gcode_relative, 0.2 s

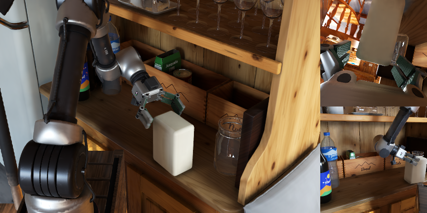R 514 294 159, 53 -71 -47, 80 60 -1, 112. Camera 509 -822 868, -1 86 -51, 100 1 0

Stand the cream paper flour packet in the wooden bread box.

G91 G1 X10.7 Y-13.0 Z-7.5
